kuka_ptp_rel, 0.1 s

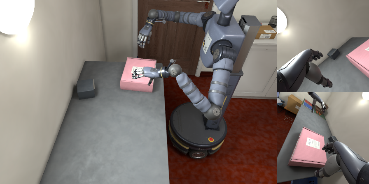R joints 63 49 -51 107 88 -68 -14, 528 -133 1004, 7 13 -99, 44 89 15, 79, tips 15 0 125, 21 94 126, 4 94 126, -12 94 122, -27 94 108. L joints 14 51 1 129 42 -63 22, 539 296 1026, 49 -10 -87, -85 17 -50, 92, tips 14 7 124, 21 -101 125, 4 -101 125, -13 -101 122, -28 -99 105. Torso joints 664. Base. Camera 518 1270 1879, 3 -71 -70, -100 -5 1

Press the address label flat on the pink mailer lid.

R: PTP_REL {A1 -1.06, A2 2.86, A3 1.13, A4 2.43, A5 -0.34, A6 1.20, A7 2.28}
R: GRIP(86.4)
R: SET_thumb({thumb_x 0.0, thumb_y -1.2, thumb_z 0.0})
R: SET_index({index_x 0.0, index_y 1.5, index_z 0.0})
R: SET_middle({middle_x 0.0, middle_y 1.4, middle_z 0.0})
R: SET_ring({ring_x 0.0, ring_y 1.2, ring_z 0.0})
L: PTP_REL {A1 -0.01, A2 0.14, A3 0.17, A4 -0.01, A5 0.22, A6 -0.01, A7 -0.05}
L: GRIP(95.1)
L: SET_thumb({thumb_x 0.1, thumb_y 1.2, thumb_z 0.0})
L: SET_index({index_x 0.0, index_y -1.2, index_z 0.0})
L: SET_middle({middle_x 0.0, middle_y -1.1, middle_z 0.0})
L: SET_ring({ring_x 0.0, ring_y -0.9, ring_z 0.0})
L: SET_little({little_x 0.1, little_y -1.0, little_z -1.0})
